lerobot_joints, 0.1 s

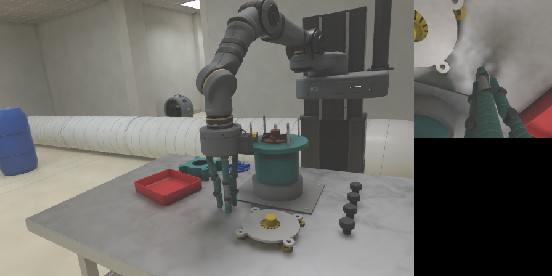R joints 16 -5 69 68 -13 50 -90, 665 -128 780, -1 0 -100, 92 -40 -1, 23. Torso joints 777. Camera 1204 192 1104, -81 -54 -23, -54 84 -9
{"j1.pos": 15.5, "j2.pos": -4.8, "j3.pos": 69.2, "j4.pos": 68.3, "j5.pos": -13.2, "j6.pos": 50.2, "j7.pos": -90.2, "grip.pos": 18, "t1.pos": 776.5}

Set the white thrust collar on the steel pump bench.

{"j1.pos": 15.6, "j2.pos": -4.7, "j3.pos": 69.9, "j4.pos": 68.3, "j5.pos": -12.9, "j6.pos": 49.2, "j7.pos": -90.0, "grip.pos": 11, "t1.pos": 776.5}
